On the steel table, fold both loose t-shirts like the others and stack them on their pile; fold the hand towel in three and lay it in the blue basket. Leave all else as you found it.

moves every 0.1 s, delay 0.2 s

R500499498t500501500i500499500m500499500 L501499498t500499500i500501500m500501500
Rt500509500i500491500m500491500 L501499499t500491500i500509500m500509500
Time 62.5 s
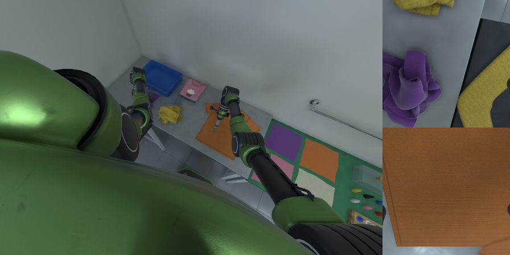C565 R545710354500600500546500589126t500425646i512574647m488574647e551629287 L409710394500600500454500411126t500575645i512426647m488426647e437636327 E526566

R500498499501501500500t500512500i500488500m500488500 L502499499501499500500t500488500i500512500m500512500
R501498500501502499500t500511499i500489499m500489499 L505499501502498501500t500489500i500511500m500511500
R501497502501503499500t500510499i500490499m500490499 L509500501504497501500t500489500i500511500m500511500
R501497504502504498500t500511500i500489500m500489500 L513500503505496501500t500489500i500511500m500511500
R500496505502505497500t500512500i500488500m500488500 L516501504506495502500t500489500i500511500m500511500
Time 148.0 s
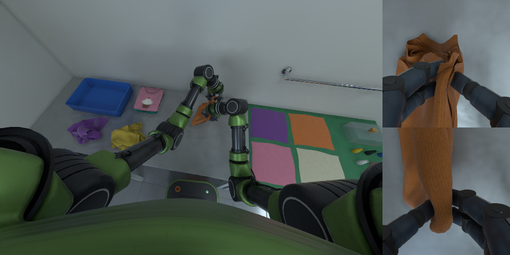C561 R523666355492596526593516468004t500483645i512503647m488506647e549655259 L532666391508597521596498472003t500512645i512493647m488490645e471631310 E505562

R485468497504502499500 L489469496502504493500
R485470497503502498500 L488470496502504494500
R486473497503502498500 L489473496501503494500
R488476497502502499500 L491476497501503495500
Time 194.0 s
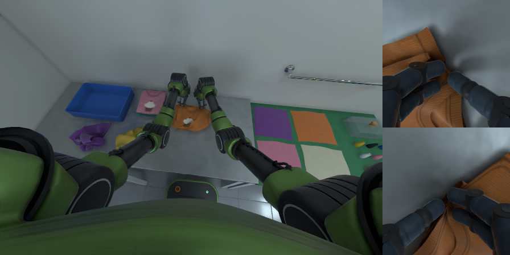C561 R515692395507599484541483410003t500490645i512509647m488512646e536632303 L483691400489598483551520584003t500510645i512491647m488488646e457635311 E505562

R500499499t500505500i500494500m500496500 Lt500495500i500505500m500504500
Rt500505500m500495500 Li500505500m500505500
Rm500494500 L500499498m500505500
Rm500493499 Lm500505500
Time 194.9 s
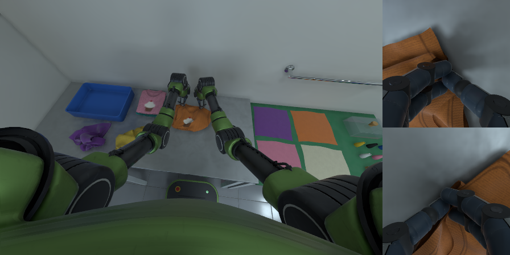C561 R515692395507599484541483410000t500496647i512501647m488508647e536632303 L483691400489598483551520584000t500502646i512498648m488496646e457635311 E505562

Ri500488494
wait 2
R500498499 L500498499
R500496498501500500500 L500496499501501499500
R500492498503499501500 L500492498503501498500
R501489497504499502500 L500488496505501497500
R501485496506499503500 L499485496506501497500
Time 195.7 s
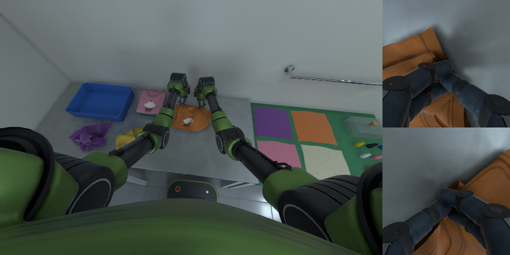C561 R515691395507599485541483410000t500497646i512501647m488508647e536632303 L483690400490598483551520584000t500502646i512497648m488496646e457635311 E505562

R501483495506499503500 L499483495507501496500
R500482495507499503500 L500482496507502496500
R500482496506498503500 L500482495507502496500
R500483496506498503500 L500483496507501496500t500502500i500500499m500499500
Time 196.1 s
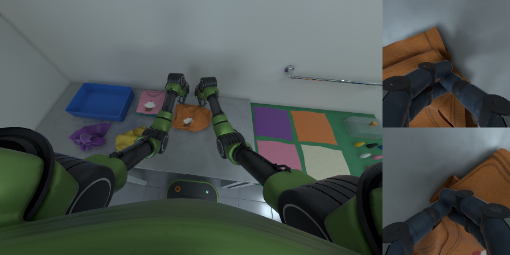C561 R515687394504600492543491410000t500497646i512501647m488508647e538636299 L483685399494599490553511584000t500502646i512497648m488496646e455638307 E505562

R501484496505499503500 L499484495507501496500t500503500i500499499
R501488496504499502500 L500487497505501497500i500499499
R501491497503499501500 L500491497503501498500m500501500
Lt500499499i500501499
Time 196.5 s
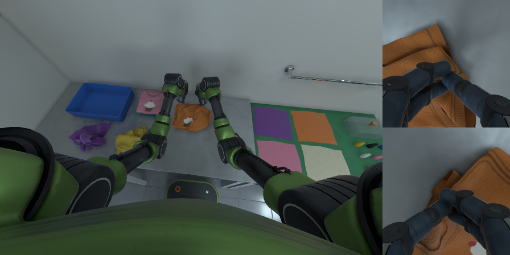C561 R515681393501600499545499410000t500497646i512501647m488508647e539640294 L483679398499600499555501584000t500505646i512496647m488495646e453643301 E505562

L500498499501500499500m500502500
hold
hold
hold
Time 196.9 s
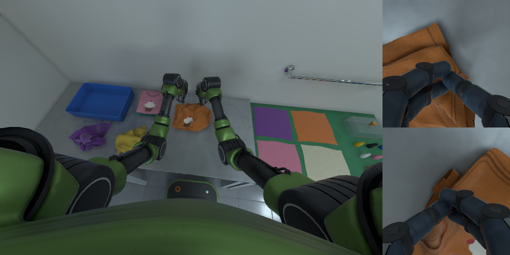C561 R515680393500600501545500411000t500497646i512501647m488508647e539640293 L483678398500600501555499584000t500505645i512496647m488496647e453643301 E505562

hold
L500499499
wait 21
R500498498501500501500 L500498498
R500496498 L500497498501500500500t500504500i500496500m500496500
R500493496502500501500 L499494497502500499500t500517501i500483501m500484501
R499489495503500501500 L499492496503500499500t500527500i500475500m500475500
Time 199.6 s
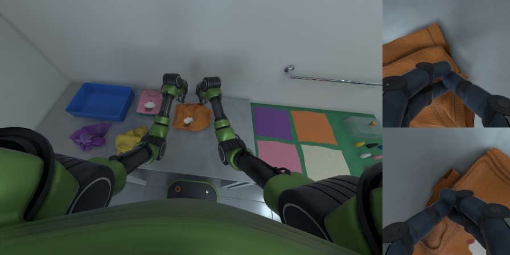C561 R515679393500600501545501411000t500497646i512502647m488508647e540640293 L483678398500600501555499584000t500505645i512496646m488496647e452643300 E505562

R499486493505499501500 L499489495503500498500t500524500i500478500m500479500
R499483492506499501500 L499487493504500497500i500484499m500484499
R499481491506499501500 L498485493505500497500i500492500
R499481491506499502500 L498485493505501497500
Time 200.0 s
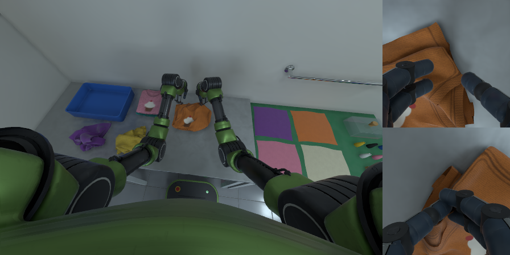C561 R515677392499600504545504411000t500497646i512502647m488508647e540642291 L482676397502600504555496583036t500528646i512475647m488476647e452644299 E505562

R499480491506499502500 L498485493505501497500
R500481491505498502500 L499485494505501497500
R500480492505498502500 L499486494504500497500
R499481492506499502500 L498486493504500497500
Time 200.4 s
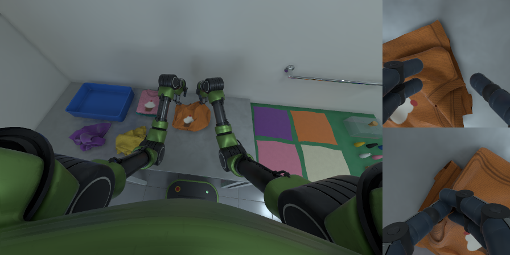C561 R514669389497599513547513412000t500497646i512502647m488508647e541645286 L482671395506599510555488583049t500534646i512468647m488467646e450647295 E505562

R499483492505499501500 L498487494504500497500
R499485493505499501500 L499489495504500497500
R500489495 L499492496
R500493497502500501500 L499495497
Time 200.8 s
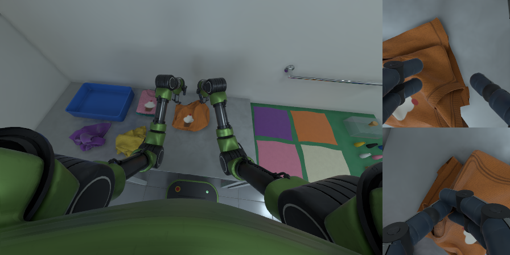C561 R514663387495598519548519414000t500497646i512502647m488508647e541646283 L481666393510598515555482582050t500534646i512468647m488467646e449648292 E505562

R500496498 L500497498
hold
hold
hold
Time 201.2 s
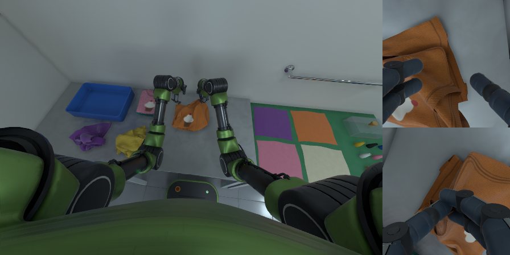C561 R513661386494598521548521415000t500497646i512502647m488508647e541647282 L481665393511598516554480582050t500534646i512468647m488467646e449648291 E505562

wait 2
L501500500
L502501501498501500500
L505504502495501500500
L508506503492501500500
L512509504489501500500
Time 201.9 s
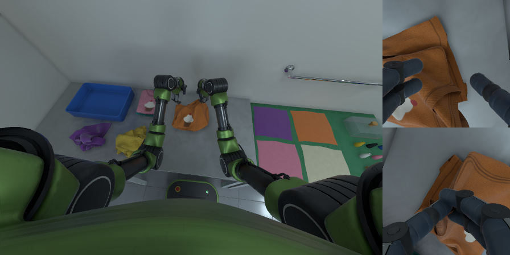C561 R513661386494598521548521415000t500497646i512502647m488508647e541647282 L482665393511598515555481581050t500534646i512468647m488467646e449648293 E505562

L514511505487502500500
L515514505484502499500
L515516504482502499500
L514516504482502500500
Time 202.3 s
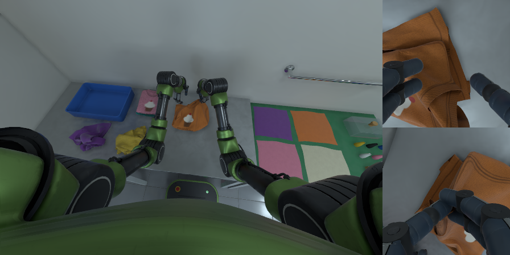C561 R513661386494598521548521415000t500497646i512502647m488508647e541647282 L485669394511599502556493582050t500534646i512468647m488467646e452643301 E505562

L513516503482502500500
L511516501485502500500
L509516499488501500500
L508516497493501500500
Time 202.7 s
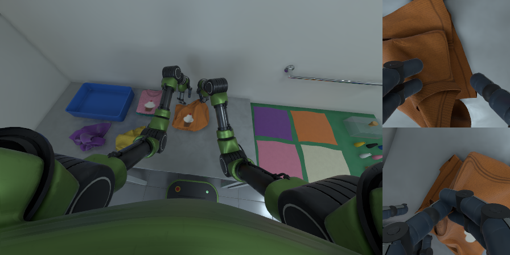C561 R513661386494598521548521415000t500497646i512502647m488508647e541647282 L490675395511597480558511581050t500534646i512468647m488467646e455636311 E505562

L506515495
L505514494
L504514493
L503512494
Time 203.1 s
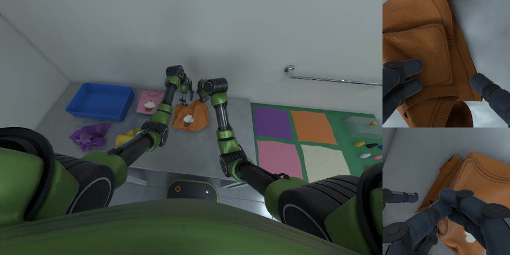C561 R513661386494598521548521415000t500497646i512502647m488508647e541647282 L493680394510595471559518579050t500534646i512468647m488467646e456634312 E505562

L502510494
L501507495
hold
L500501498
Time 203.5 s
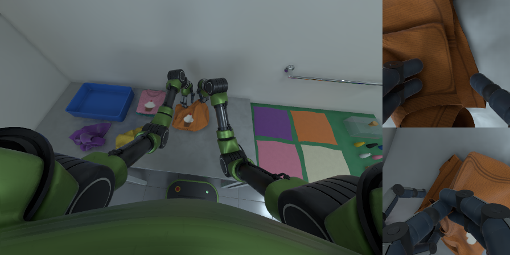C561 R513661386494598521548521415000t500497646i512502647m488508647e541647282 L494685393510595471559517579050t500534646i512468647m488467646e456635311 E505562

hold
hold
L501500498
L502502498
L503503497
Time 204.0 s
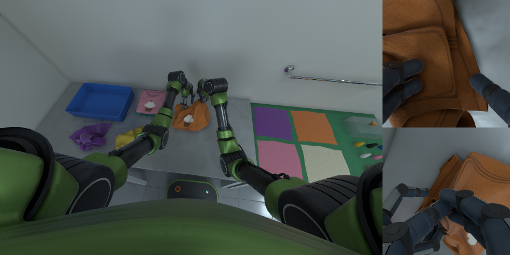C561 R513661386494598521548521415000t500497646i512502647m488508647e541647282 L494685392510595471559517579050t500534646i512468647m488467646e456636310 E505562

L503504497
L503504498
L503503498
L502502499
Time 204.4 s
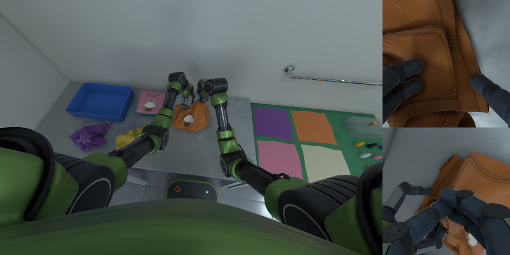C561 R513661386494598521548521415000t500497646i512502647m488508647e541647282 L495687391510595471559517579050t500534646i512468647m488467646e456636310 E505562

hold
hold
hold
L499499498t500495500i500504500m500504500
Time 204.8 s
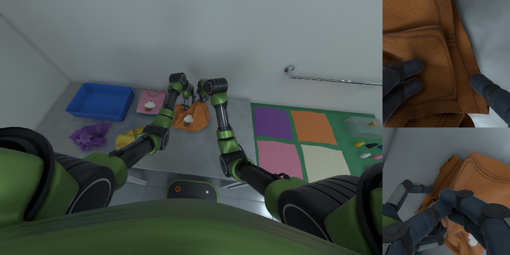C561 R513661386494598521548521415000t500497646i512502647m488508647e541647282 L495688391510595471559517579050t500534646i512468647m488467646e456636310 E505562

Li500505500m500505500
L499499497t500494500i500505500
L499498497t500494500i500505500m500505500
L498498496t500494500i500505500m500505500
L498498496t500494500i500505500m500505500
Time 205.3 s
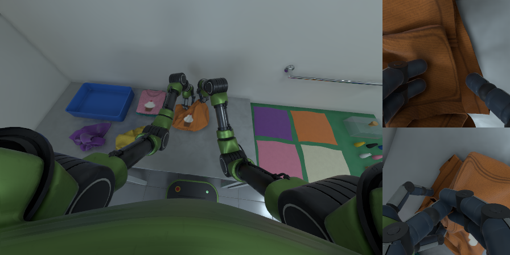C561 R513661386494598521548521415000t500497646i512502647m488508647e541647282 L495688391510595471559517579038t500528646i512473647m488472646e456636309 E505562

L498499496t500494500i500505500m500505500
L498499496t500494500i500505500m500505500
L498499496t500494500i500505500m500505500
Lt500494500i500505500m500505500
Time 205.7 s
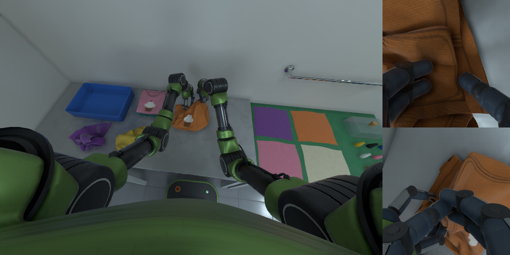C561 R513661386494598521548521415000t500497646i512502647m488508647e541647282 L494687390510595472559517579024t500520646i512479647m488478646e456637308 E505562

L498498497t500494500i500505500m500505500
L498498497t500494500i500505500m500505500
L498499496t500494500i500505500m500505500
L499499496t500494500i500505500m500505500
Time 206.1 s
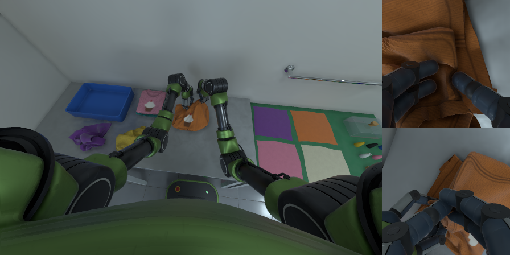C561 R513661386494598521548521415000t500497646i512502647m488508647e541647282 L494687389510595472559517579013t500514646i512484647m488483646e455638308 E505562

L499499496t500494500i500506500m500505500
Lt500494500i500506500m500505500
L499499498t500494500i500506500m500505500
Li500506499m500506499
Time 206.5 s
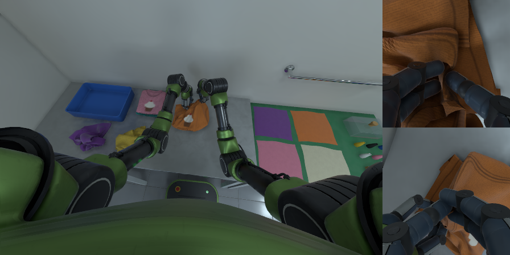C561 R513661386494598521548521415000t500497646i512502647m488508647e541647282 L493687388510595472559517579001t500507646i512490647m488489647e455638307 E505562

Lt500497499i500508499m500507499
Li500508499m500507499
Lt500497498i500508498m500508499
Li500505498m500508499
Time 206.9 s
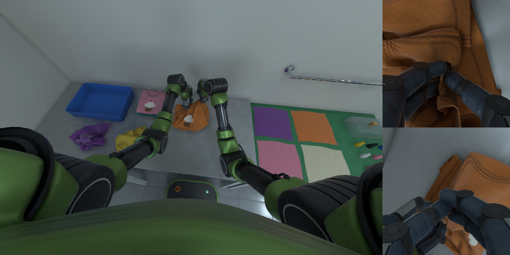C561 R513661386494598521548521415000t500497646i512502647m488508647e541647282 L493687388510595472559517579000t500507648i512493649m488491648e455639307 E505562

Lt500491496i500506497m500505497
Lt500486494i500510496m500508496
Lt500482491i500513494m500511494
Lt500482491i500514493m500512494
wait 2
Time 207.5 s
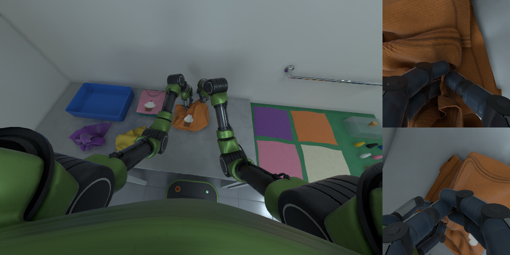C561 R513661386494598521548521415000t500497646i512502647m488508647e541647282 L493687388510595471559517579000t500506647i512495648m488493647e455639307 E505562

L500498499
L499497499501500500500
R500499498 L498495498503500500500
R500499498500500501500 L497493498505501499500
R500498498 L496489498507501499500
R500497498501500501500 L495486498508501499500
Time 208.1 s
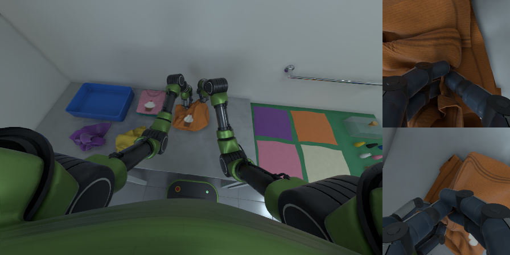C561 R513661385494598521548521415000t500497646i512502647m488508647e541647282 L492686388510596473559516579000t500506647i512495648m488493647e455639306 E505562

R500496498501500502500 L494483498510502498500
R500495497 L493480498512502498500
R500493497500501502500 L492476497514502498500
R500491498500501502500 L492473497515502498500
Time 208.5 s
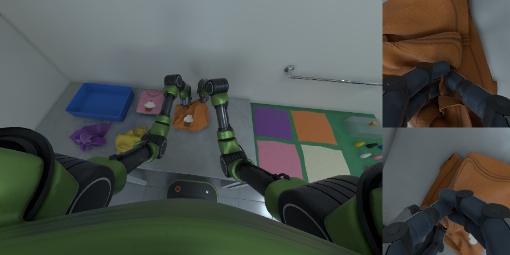C561 R513660385492597522547523415000t500497646i512502647m488508647e542647281 L490681388512598485561505579000t500506647i512495648m488493647e452643300 E505562

R500489498500501503500 L492471497515503498500
R501488499 L493469497516503498500
R501487499501500503500 L495468498516503497500
R501485499 L497467497516503497500
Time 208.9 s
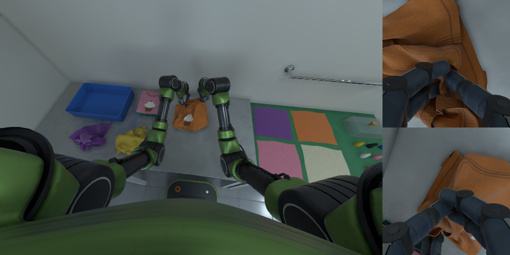C561 R513657385490597522546524414000t500497646i512502647m488508647e542647282 L488672388514599500563491577000t500506647i512495648m488493647e451646295 E505562

R500483498503500502500 L498466498515503498500
R500480499505500500500 L499464498514502499500
R501475499508499499500 L499461499512502500500
R501470500510498498500 L500459500511502500500
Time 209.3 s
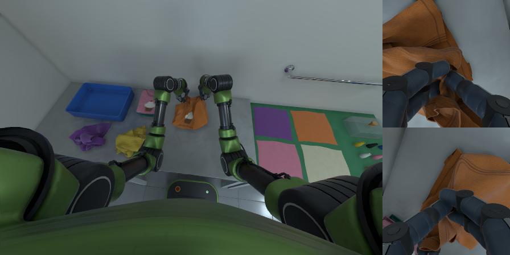C561 R513652385488596525545528415000t500497646i512502647m488508647e542647283 L487660388518596520565473571000t500506647i512495648m488493647e449649289 E505562

R502464501511498498500 L500456502511502500500
R502460502511498497500 L501455503511502500500
R502457503510498497500 L501455503511502500500
R502455503510498497500 L500455503510502500500
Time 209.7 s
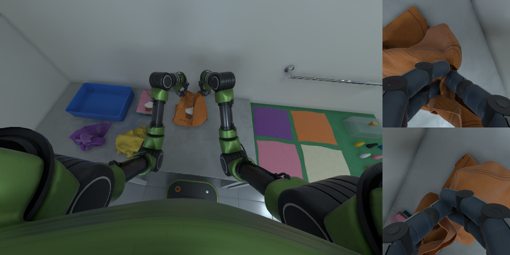C561 R514640386490593536548536420000t500497646i512502647m488508647e542646284 L487645389519593532567464565000t500506647i512495648m488493647e449649290 E505562

R503455503511498498500 L500456503510502500500
R503456503511498498500 L500456504511502500500
R502459504510498498500 L501459504511502500500
R502461505510499498500 L501460505510501500500
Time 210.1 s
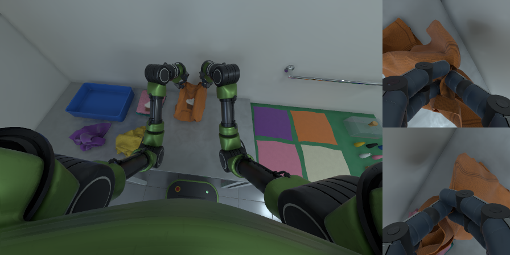C561 R515625387492588547551544426000t500498646i512502647m488508647e541644287 L487630391520588543568456559000t500506647i512495648m488493647e450647294 E505562

R502463505509499498500 L500462505509501500500
R502464505509499498500 L500462506509501500500
R501465506509499498500 L501463506509501500500
R501465507509499498500 L501464507509501500500
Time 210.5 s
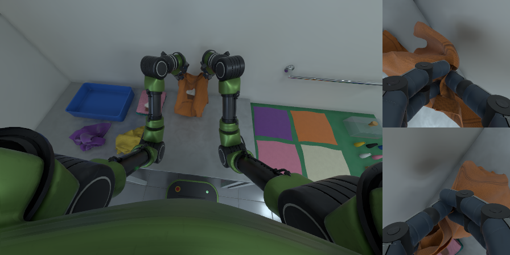C561 R516612390493582556553550432000t500498646i512502647m488508647e540641292 L487617393521583553569450552000t500506647i512495648m488493647e451644299 E505562

R501465508509499498500 L501464508509501500500
R502465509509499498500 L501465509509501500500
R502466509509499498500 L501465509509501500500
R502466510509499498500 L502466510509501500500
